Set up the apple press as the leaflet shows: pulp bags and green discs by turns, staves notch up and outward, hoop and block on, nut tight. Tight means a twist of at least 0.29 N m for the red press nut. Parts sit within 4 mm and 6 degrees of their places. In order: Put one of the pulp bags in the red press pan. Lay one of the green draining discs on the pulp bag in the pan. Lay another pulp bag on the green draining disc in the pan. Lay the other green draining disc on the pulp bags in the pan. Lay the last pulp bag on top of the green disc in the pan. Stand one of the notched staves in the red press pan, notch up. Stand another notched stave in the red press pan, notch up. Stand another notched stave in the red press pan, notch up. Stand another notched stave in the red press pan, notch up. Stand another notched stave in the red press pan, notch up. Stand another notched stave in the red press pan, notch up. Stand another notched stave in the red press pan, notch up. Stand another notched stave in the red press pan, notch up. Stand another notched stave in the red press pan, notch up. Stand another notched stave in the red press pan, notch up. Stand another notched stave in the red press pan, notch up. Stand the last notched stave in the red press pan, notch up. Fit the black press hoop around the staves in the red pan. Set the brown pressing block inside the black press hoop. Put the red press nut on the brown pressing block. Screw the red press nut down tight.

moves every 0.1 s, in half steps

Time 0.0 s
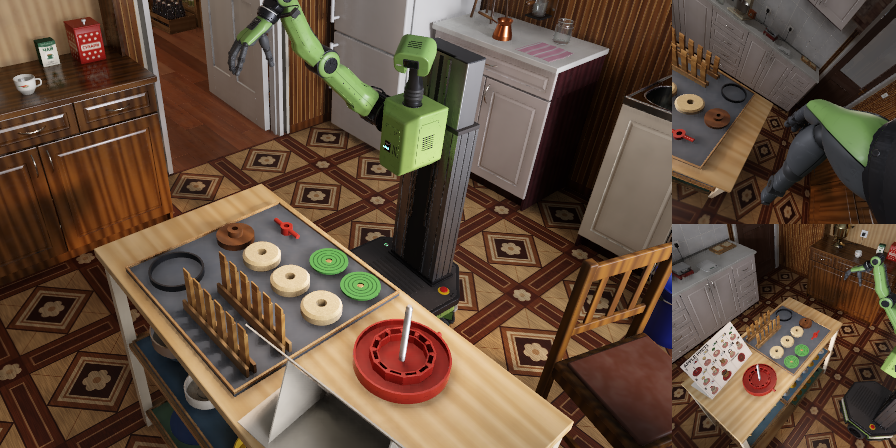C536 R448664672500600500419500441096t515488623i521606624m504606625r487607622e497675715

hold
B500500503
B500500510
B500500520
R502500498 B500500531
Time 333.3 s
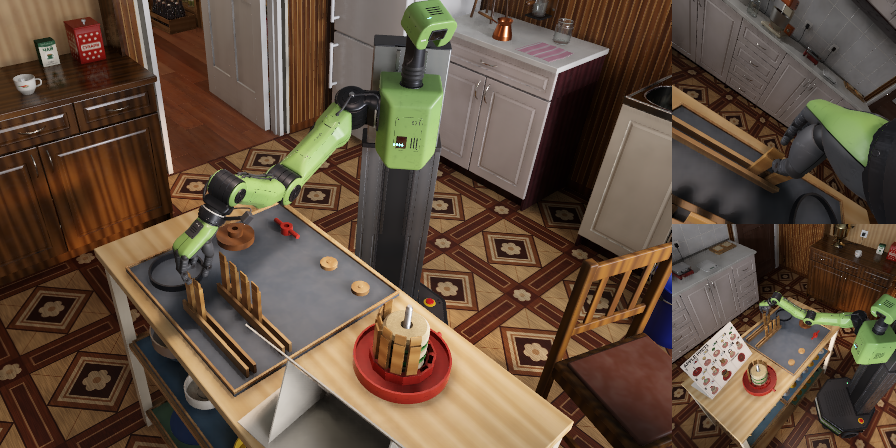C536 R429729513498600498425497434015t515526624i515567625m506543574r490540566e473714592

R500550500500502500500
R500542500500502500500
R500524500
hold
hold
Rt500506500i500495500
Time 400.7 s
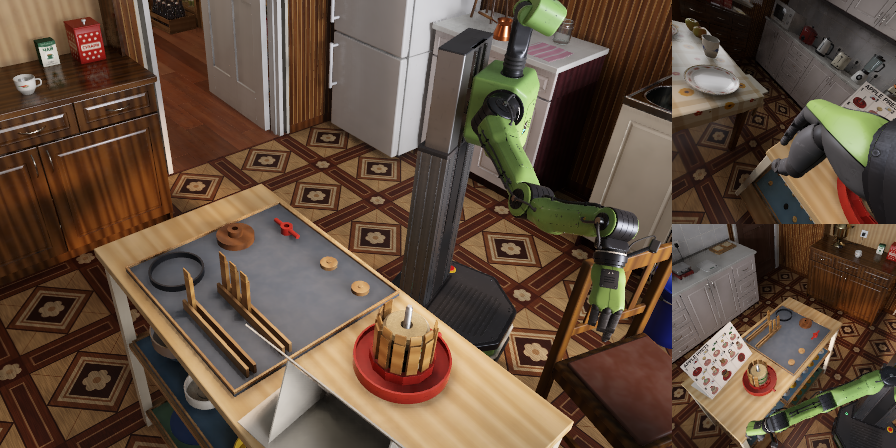C536 R652721473509599492464496407015t515526625i515567626m507544574r490540566e631703564

B440498531
B436498535
B432498536
R500500500 B429497538
R500500500 B427497540
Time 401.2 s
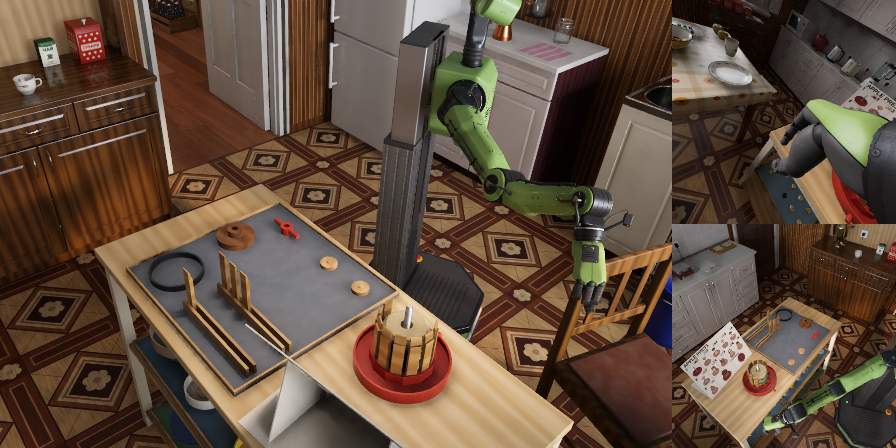C536 R649721491510599493475496403015t515526625i515567626m507544574r490540566e618703582

B426497539
B427497537
B428497538
B431498536
B434498534
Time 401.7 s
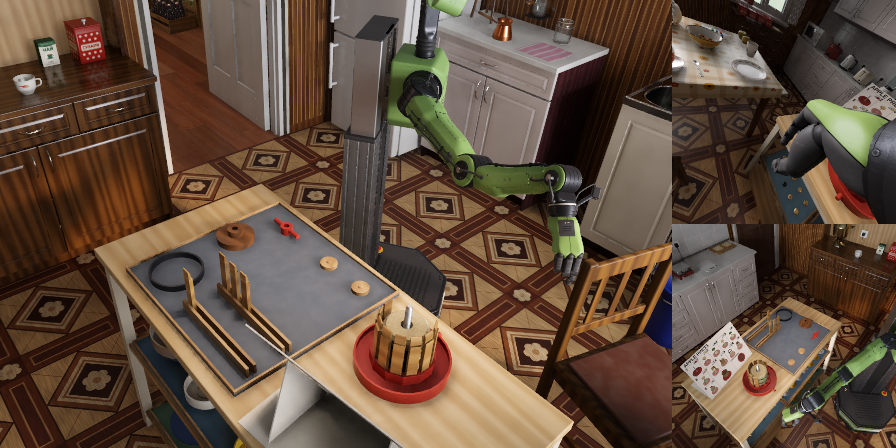C536 R645721515511599495489496401015t515526625i515567626m507544574r490540566e600703599

B439498533
B444498531
B450498526
B457499522
B466499517
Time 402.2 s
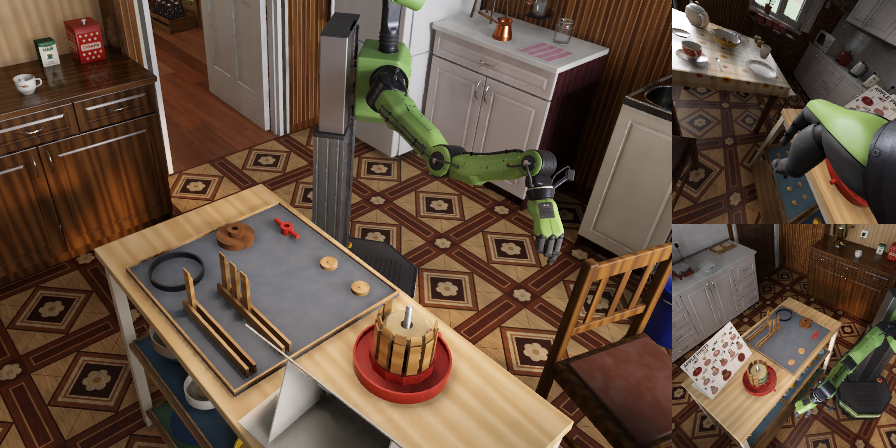C536 R638721533511599496501496400015t515526625i515567626m507544574r490540566e586703610

R500502498 B474499513
R502502498 B482499509
B490500504
B497500499
B501500490
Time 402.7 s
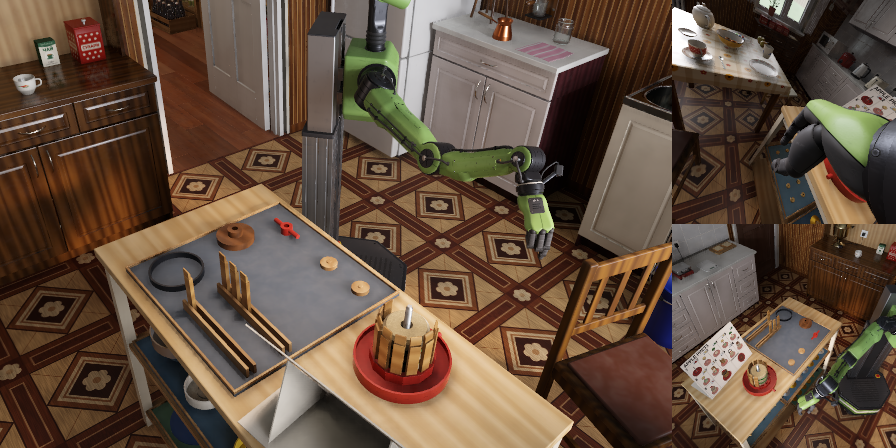C536 R634721537511599496503496400015t515526625i515567626m507544574r490540566e580703613

B501500479
B500500468
R496498499 B500500457
R496498499 B500500447
R498498498 B500500438
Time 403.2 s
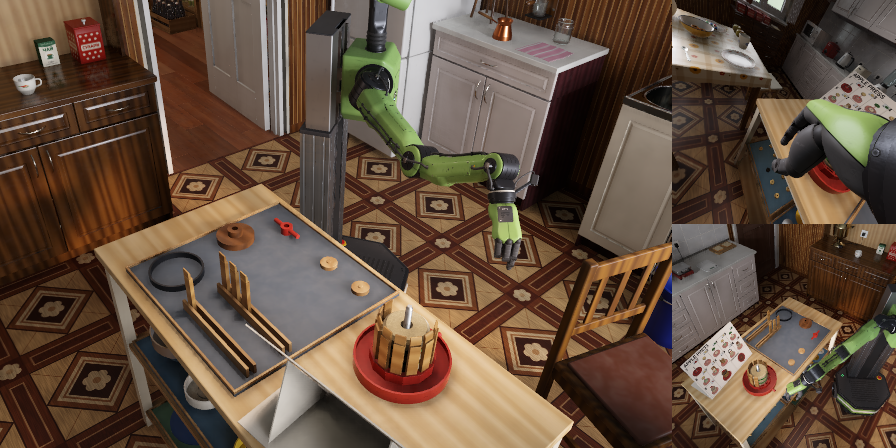C536 R613721527511599495493496400015t515526625i515567626m507544574r490540566e565703607

B500500431
R498498498 B500500425
R498500500 B500500421
R498500500 B500500418
B500500417
